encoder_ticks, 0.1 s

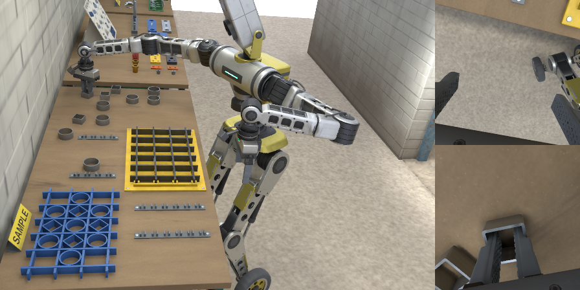R joints 70 70 -76 42 -90 82 -59, 407 -646 17, 0 1 -100, 51 -86 -1, 17. L joints 116 85 -106 125 -82 97 11, 325 345 151, 0 0 -100, -49 -87 0, 110. Torso joints 403. Base. Camera 1223 1248 975, -56 -65 -51, -79 61 10
2844,2839,1179,2522,1022,2977,1373,17,3369,3010,844,3471,1114,3148,2175,110,403,0,0,2048

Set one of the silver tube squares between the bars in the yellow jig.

2857,2847,1180,2535,1015,2990,1380,20,3369,3011,844,3471,1113,3148,2174,110,403,0,0,2048
